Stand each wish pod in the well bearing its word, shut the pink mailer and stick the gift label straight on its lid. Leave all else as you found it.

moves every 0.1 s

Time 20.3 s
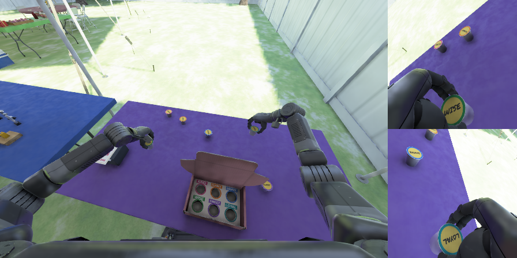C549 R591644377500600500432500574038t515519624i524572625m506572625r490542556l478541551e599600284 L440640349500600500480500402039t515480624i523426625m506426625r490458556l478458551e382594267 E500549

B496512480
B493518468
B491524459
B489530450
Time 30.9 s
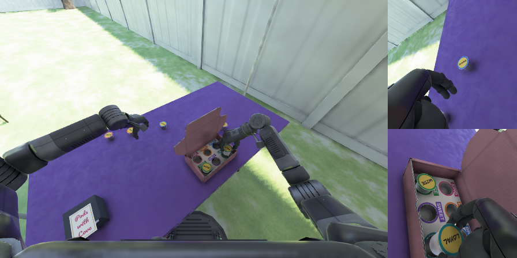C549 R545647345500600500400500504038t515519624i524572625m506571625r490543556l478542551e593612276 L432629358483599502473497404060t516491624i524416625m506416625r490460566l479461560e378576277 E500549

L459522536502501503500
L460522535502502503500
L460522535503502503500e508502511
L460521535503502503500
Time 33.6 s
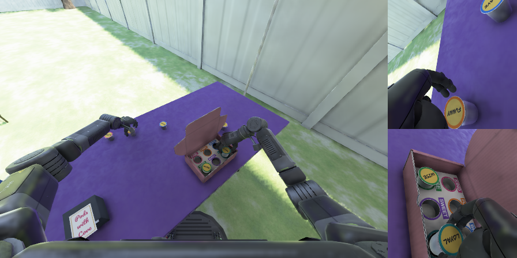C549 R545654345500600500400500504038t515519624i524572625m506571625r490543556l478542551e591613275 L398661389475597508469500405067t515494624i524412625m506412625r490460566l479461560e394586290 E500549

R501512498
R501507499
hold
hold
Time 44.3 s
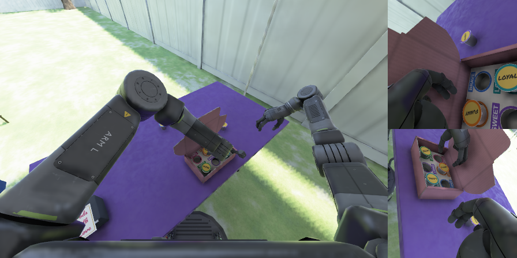C549 R598628364500600500400500504060t515509624i524584626m506584625r490540566l479539560e602583294 L521643344476596513479508403059t515491624i524416625m506416626r490460566l478461559e470542312 E500549

hold
hold
hold
hold
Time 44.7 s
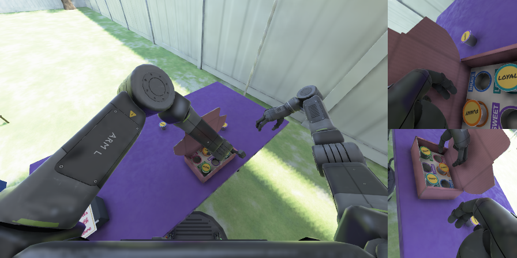C549 R597629364500600500400500504060t515509624i524584626m506584625r490540566l479539560e602584294 L521643344476596513479508402059t515491624i524416625m506416626r490460566l478461559e474539311 E500549

L499496497
L495481486e486493504
L491464475500499500500e470488508
L486454467e461491510
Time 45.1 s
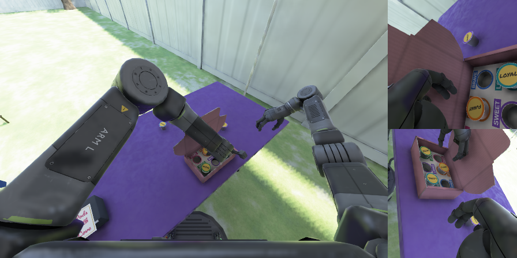C549 R597629364500600500400500504060t515509624i524584626m506584625r490540566l479539560e602584294 L519636340476596513480508402059t515491624i524416625m506416626r490460566l478461559e468536312 E500549

L483454463499499500500e460496509
L481455463499499500500e460502508
L480456464e464506506
L474459467499499500500e468497502
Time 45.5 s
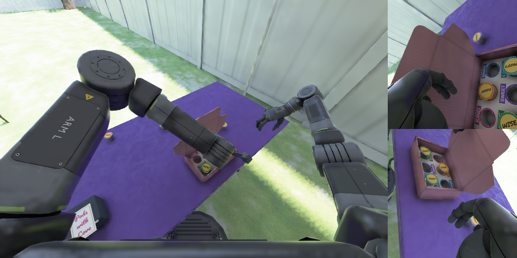C549 R598628364500600500400500504060t515509624i524584625m506584625r490540566l479539560e602583294 L514621328477596512481508402059t515491624i524416625m506416626r490460566l478461559e452535316 E500549

L467462471499498501500e468485499
L457470479e462480496
L449479488e451483494
L443490500499499500500e443488490
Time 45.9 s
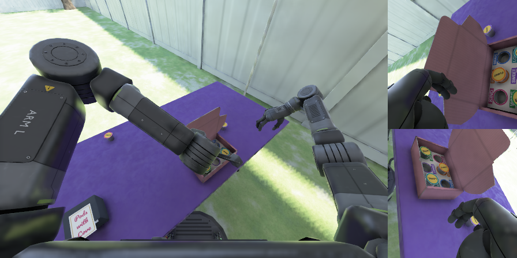C549 R598629364500600500400500504060t515509624i524584626m506584625r490540566l479539560e602583294 L500607318476596512482507402059t515491624i524416625m506416626r490460566l478461559e437529314 E500549

L442500510
L443508517499498501500
L445512520499498501500
L448515522e446507478
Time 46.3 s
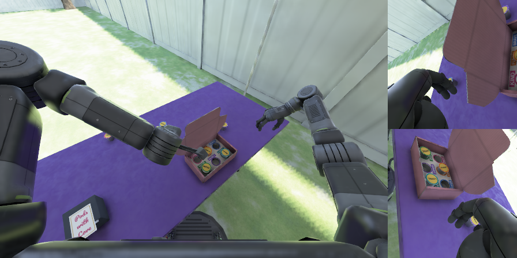C549 R598629364500600500400500504060t515509624i524584626m506584625r490540566l479539560e602583294 L476609324476596510484506401059t515491624i524416625m506416626r490460566l478461559e413530308 E500549

L449516523499499500500e451507475
L449517524e452511472
L449516524499499500500e451522469
L449517523499498500500e453529467
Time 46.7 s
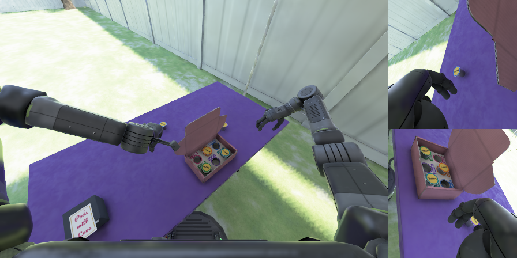C549 R598629364500600500400500504060t515509624i524584626m506584625r490540566l479539560e602583294 L458615332475597508485505401059t515491624i524416625m506416626r490460566l478461559e393535297 E500549

L449516524e459528466
L448517524e467522467
L449517524500499500500e472520469
L450516523e479517473
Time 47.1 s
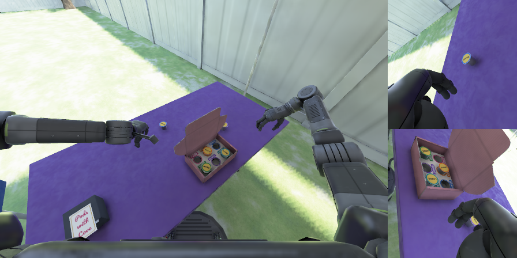C549 R598629364500600500400500504060t515509624i524584626m506584625r490540566l479539560e603583294 L436623343475597506487503401059t515491624i524416625m506416626r490460566l478461559e379544285 E500549

L449517524500498500500e484512478
L449517524e489508484
L450516524500499500500e492509486
L450516524500499500500e494510490
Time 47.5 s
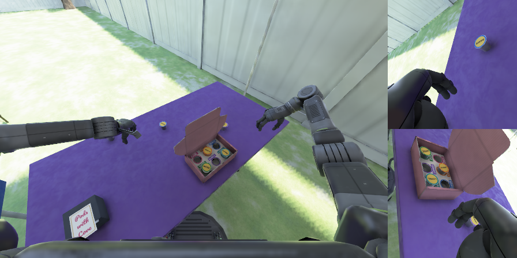C549 R598628364500600500400500504060t515509624i524584625m506584625r490540566l479539560e603583294 L416630353475597505489503401059t515491624i524416625m506416626r490460566l478461559e374548277 E500549

L450516524500498500500e497509495
L449516525500498501500
L449516524
L450516524499499500500
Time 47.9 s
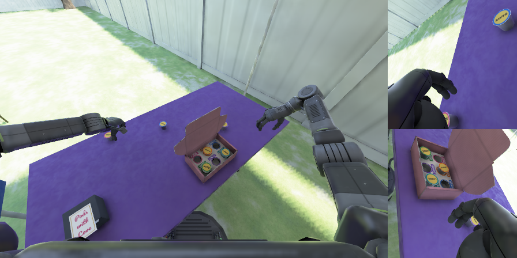C549 R598628364500600500400500504060t515509624i524584626m506584625r490540566l479539560e603583294 L396636363474597504491501400059t515491624i524416625m506416626r490460566l478461559e373551276 E500549

L451516524e507511512
L451516524500499500500
L451516523500498500500
L453515523500498501500e515519519
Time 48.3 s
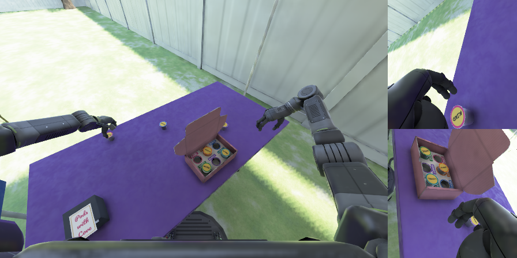C549 R598628364500600500400500504060t515509624i524584626m506584625r490540566l479539560e603583294 L379643372475597502492500400059t515491624i524416625m506416626r490460566l478461559e377555282 E500549

L459512520
L474508512
hold
hold
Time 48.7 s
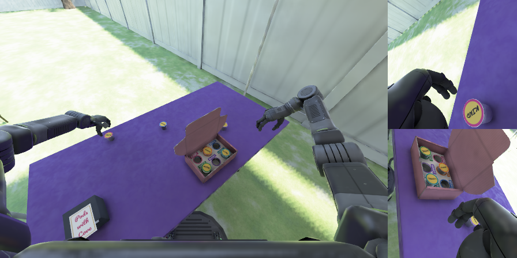C549 R598629364500600500400500504060t515509624i524584625m506584625r490540566l479539560e603583294 L365648378474597502494500400059t515491624i524416625m506416626r490460566l478461559e381562286 E500549

hold
hold
hold
hold
L501499499
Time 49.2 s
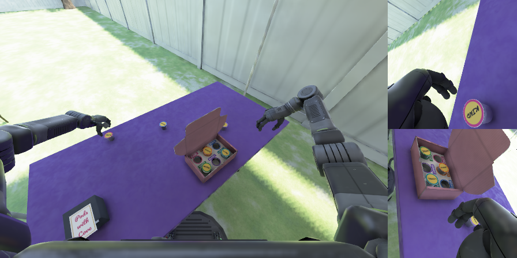C549 R598629364500600500400500504060t515509624i524584625m506584625r490540566l479539560e603583294 L365648379474597502494500400059t515491624i524416625m506416626r490460566l478461559e381561286 E500549

hold
hold
L500511499t500504500i500496500m500496500
L500524500
L500529499t500503500
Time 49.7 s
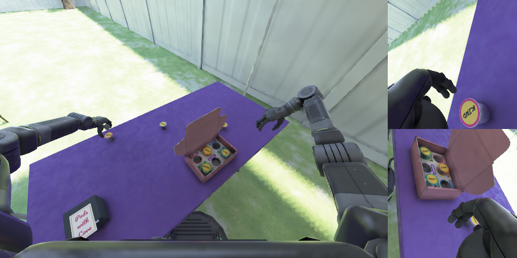C549 R598629364500600500400500504060t515509624i524584626m506584625r490540566l479539560e603583294 L365652379474597502494500400065t515493624i524413625m506413626r490460566l478461559e383565288 E500549

L500525500
L500518499
L501513499
L500506498
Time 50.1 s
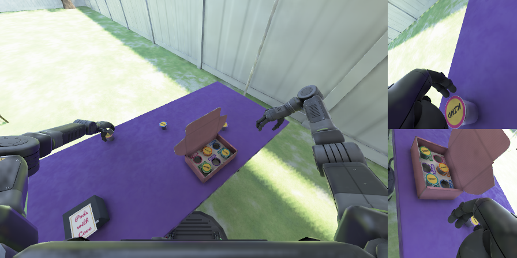C549 R598629364500600500400500504060t515509624i524584625m506584625r490540566l479539560e603583294 L365661379474597502494500400067t515494624i524412625m506412626r490460566l478461559e386572289 E500549

hold
hold
L500499499
hold
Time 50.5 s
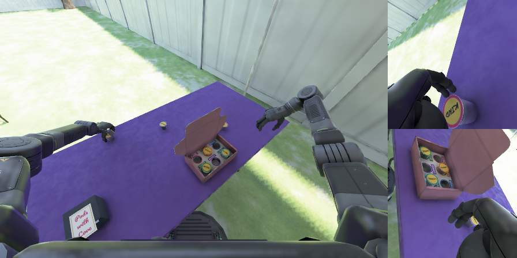C549 R598629364500600500400500504060t515509624i524584626m506584625r490540566l479539560e603583294 L365662379474597502494500400067t515494624i524412625m506412626r490460566l478461559e387572290 E500549

hold
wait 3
L501497499
hold
hold
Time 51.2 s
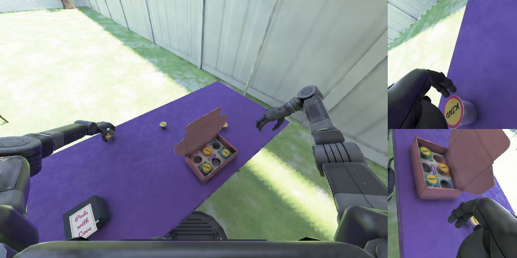C549 R598629364500600500400500504060t515509624i524584625m506584625r490540566l479539560e603583294 L365662379474597502494500400067t515494624i524412625m506412626r490460566l478461559e387572290 E500549

hold
L500499499t500496500i499503500m500503500
L500500499t500491500i499509500m500508500
Lt500487500i500512500m500512500
L501500499t500488500i500512500m500512500
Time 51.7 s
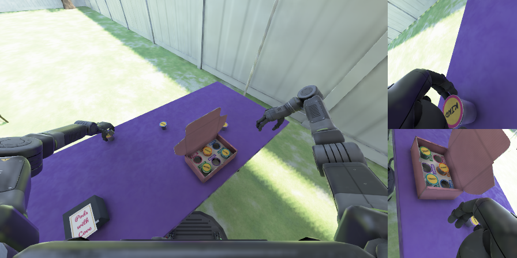C549 R598629364500600500400500504060t515509624i524584625m506584625r490540566l479539560e603583294 L365662379474597502494500400051t515486624i523421625m506420626r490460566l478461559e387573290 E500549

L501500499t500501500i500501500m500501500
L501499499t500496500i500502500m500502499r500500499l500499499
L500493499t501492499i500504500m500504499r500500497l501499497
L501484499m500505499
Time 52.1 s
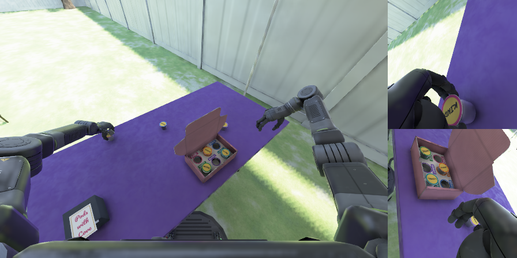C549 R598629364500600500400500504060t515509624i524584625m506584625r490540566l479539560e603583294 L365661379474597502494500400039t515480624i524426626m506425625r490460564l479461557e387572289 E500549

L505471497t500492499i500505499m500506499r500500497l501499497e488472496
L512462492r500500497
L525462485l500500498
L537468477t500492499r500500497l500500498
